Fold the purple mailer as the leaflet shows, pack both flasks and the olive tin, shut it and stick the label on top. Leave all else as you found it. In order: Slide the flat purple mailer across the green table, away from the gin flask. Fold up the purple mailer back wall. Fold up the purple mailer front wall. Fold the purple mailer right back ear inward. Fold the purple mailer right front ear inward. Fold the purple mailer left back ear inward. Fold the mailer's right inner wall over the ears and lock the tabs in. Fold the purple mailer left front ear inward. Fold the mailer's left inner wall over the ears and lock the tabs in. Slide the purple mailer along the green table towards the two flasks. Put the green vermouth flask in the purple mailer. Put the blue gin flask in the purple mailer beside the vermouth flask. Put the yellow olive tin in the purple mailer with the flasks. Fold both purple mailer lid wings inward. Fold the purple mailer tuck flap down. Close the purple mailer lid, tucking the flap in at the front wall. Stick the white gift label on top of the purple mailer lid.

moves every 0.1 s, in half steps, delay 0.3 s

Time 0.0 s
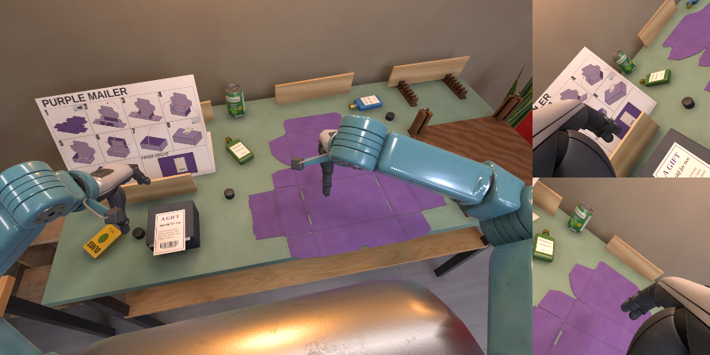C554 R529620348500600500507500600096t515488623i521606624m504606625e594591300 L427619327500600500493500400096t515512623i521394624m504394625e373610269

hold
R500494500 L500494500
R499482498e493506499 L499484498e500482496
R499468498e488502495 L499468498e500466491
R500456496502500499500e486490492 L501454497e502456492
R501446497e485478490 L501448497502500499500e505456497
R500446500e483474491 L500448500e507458501
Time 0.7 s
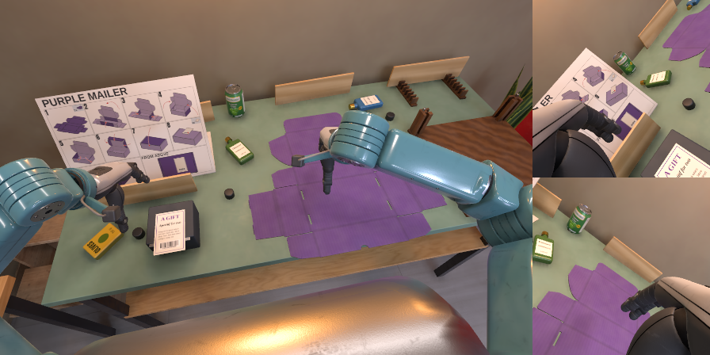C554 R529616348500600500506500600096t515488623i521606624m504606625e593591300 L426615327500600500493500400096t515512623i521394624m504394625e373606269

R501452502e486474492 L500452500e507458501
R500460500e490474490 L500458500e505460497
R500462500e490472490 L500460500e505460497
R500460500e490472490 L501462502e505460497
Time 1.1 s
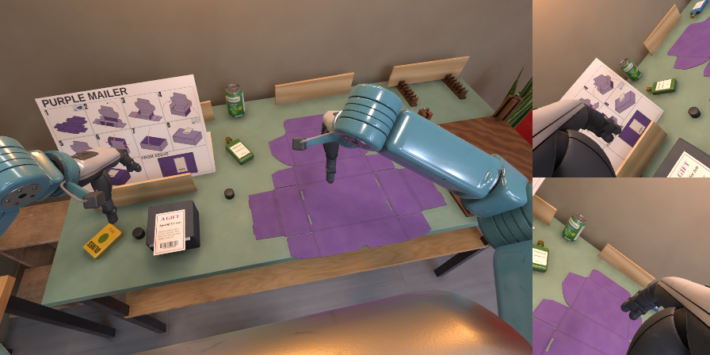C554 R529604348500600501507499600096t515488623i521606624m504606625e590586298 L427604327500600501493501400096t515512623i521394624m504394625e375597268

R501460502e488472491 L501460502e505460497
R498460501e488474491 L500458500e505460497
R498460501e486476492 L500460500e505460497
R500466500e486480492 L499464503498500501500e505462497
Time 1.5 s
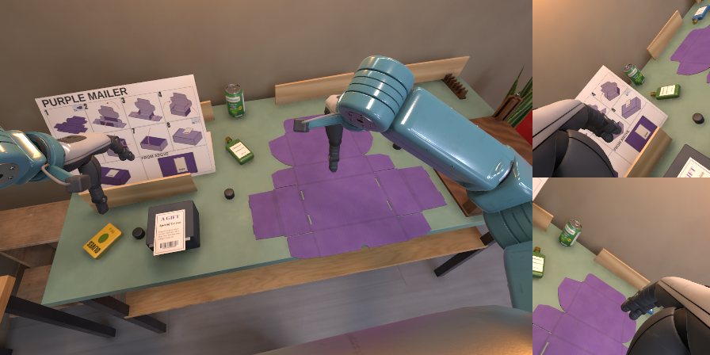C554 R529595348500600501507499600096t515488623i521606624m504606625e587580296 L427595327500600501493501400096t515512623i521394624m504394625e376589268

R501476502498500501500e487486489 L499474503e502464492
R501488502e487500493 L501488502e500480491
R501498502e490508499
hold
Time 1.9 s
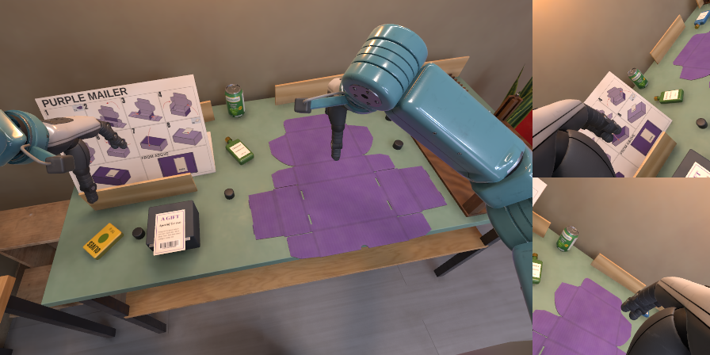C554 R529588348500600500507500600096t515488623i521606624m504606625e584575294 L427588327500600500493500400096t515512623i521394624m504394625e376580267

hold
hold
L499498498
B501496502
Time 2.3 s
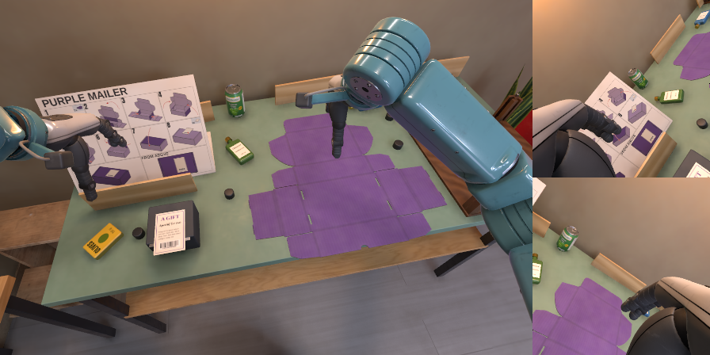C554 R529588348500600500507500600096t515488623i521606624m504606625e583577293 L427588327500600500493500400096t515512623i521394624m504394625e377580267

B502486508
B505473515
B507462521
B509453526
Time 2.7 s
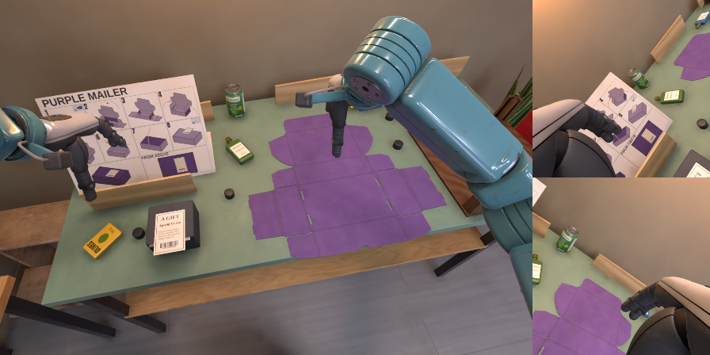C554 R529588349500600500505500600096t515488623i521606624m504606625e585576295 L427588327500600500494500400096t515512623i521394624m504394625e378580265

B511446530
R500500500 B512441533
B512439534
B512440533
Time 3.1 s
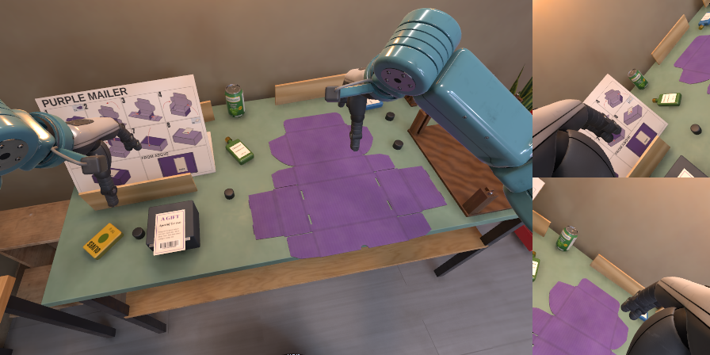C554 R541588354500600500496500600096t515488623i521606624m504606625e598576304 L441588323500600500504500400096t515512623i521394624m504394625e395580259

B511444531
B510451528
B508459524
B506469518
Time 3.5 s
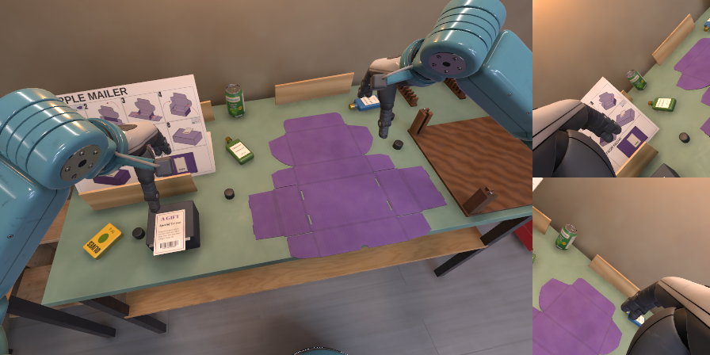C554 R552588361500600500487500599096t515488623i521606624m504606625e616576318 L456588321500600500512500401096t515512623i521394624m504394625e418580252

B504481511
B501493504
hold
hold
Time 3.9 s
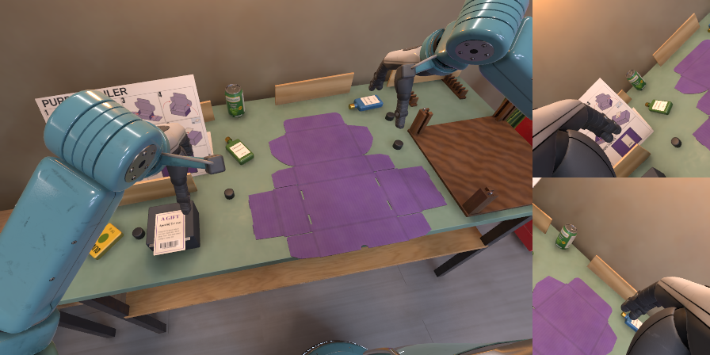C554 R559588366500600500482500598096t515488623i521606624m504606625e624576326 L465587320500600500518500402096t515512623i521394624m504394625e430580249

hold
hold
hold
hold
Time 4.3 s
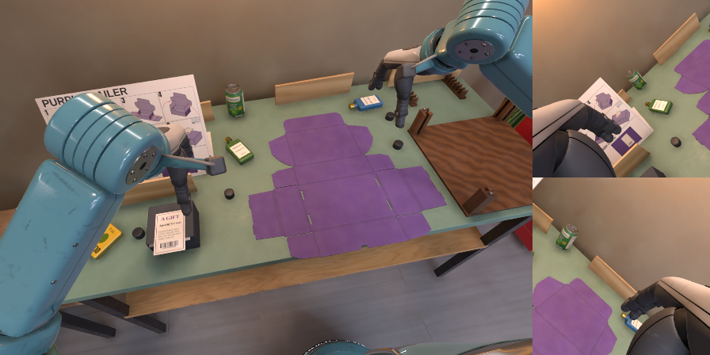C554 R558588366500600500482500598096t515488623i521606624m504606625e624576326 L464588320500600500518500402096t515512623i521394624m504394625e430580249

R514522504 L510522513
R529546511 L523546528
R543566515497500499500 L533566539497500499500
R548574516 L537576546
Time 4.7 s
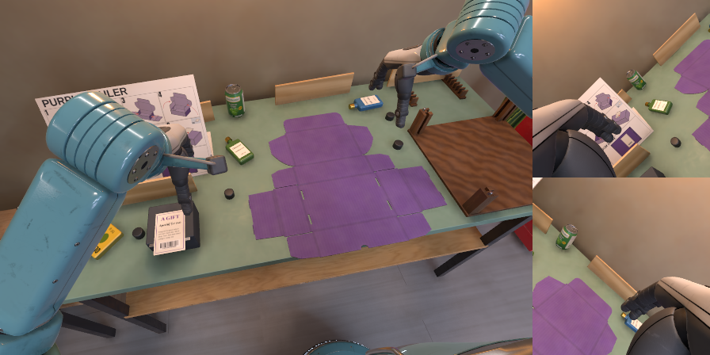C554 R559589366500600500482500598096t515488623i521606624m504606625e625578326 L464589321500600500518500402096t515512623i521394624m504394625e431581249

R551580517497500499500 L538580547497500499500
R551582517497500499500 L540580546
R551580517497500499500 L540580546498500501500
R553580516497500499500 L540582546498500501500
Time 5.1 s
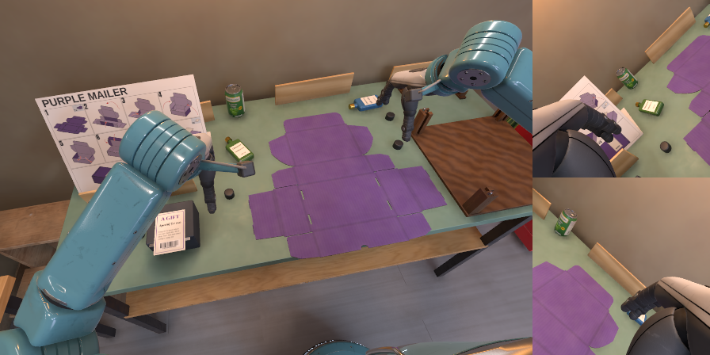C554 R569605369500600498482502598096t515488623i521606624m504606625e635587322 L472605330501600498518498402096t515512623i521394624m504394625e436589256

R554580518497500499500 L538580547497500499500
R552580519497500499500e542522472 L538580547
R551580517e538518474 L538580547
R551580517497500499500 L538580547500500500500
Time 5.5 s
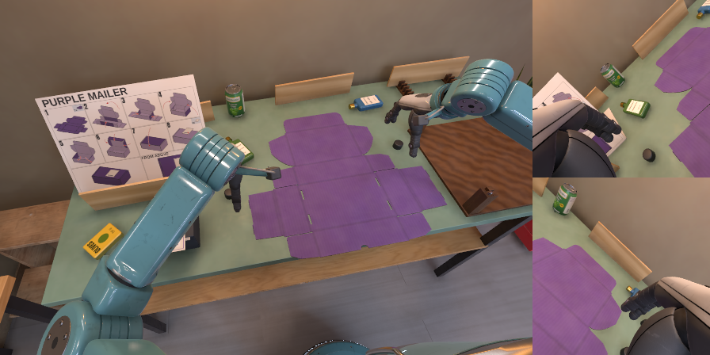C554 R580622373501600496481504598096t515488623i521606624m504606625e645594316 L481622340501600495518495402096t515512623i521394624m504394625e444598263

R551582517 L540580546497500499500
R551580517498500501500 L540580546
R550576515498500501500 L536578544
R545568514497500499500 L532570541500500500500
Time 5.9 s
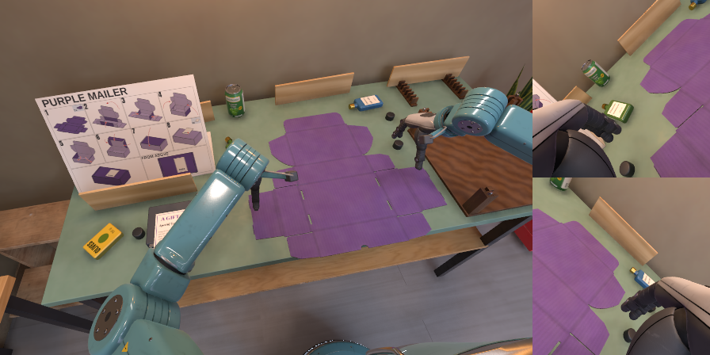C554 R591640377502600494481506598096t515488623i521606624m504606625e652599310 L489640350501600494518493402096t515512623i521394624m504394625e454606269

R534554511 L526556534
R524538510 L518538524500500500500
R514520504 L510520510
hold
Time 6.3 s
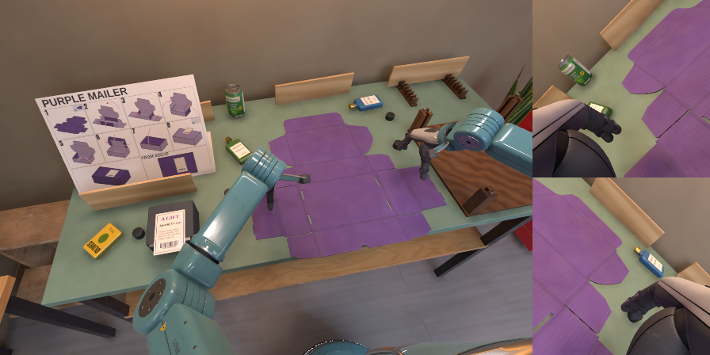C554 R600654380502600492481508598096t515488623i521606624m504606625e655602307 L496655359501600492518492402096t515512623i521394624m504394625e464610275

hold
hold
hold
hold
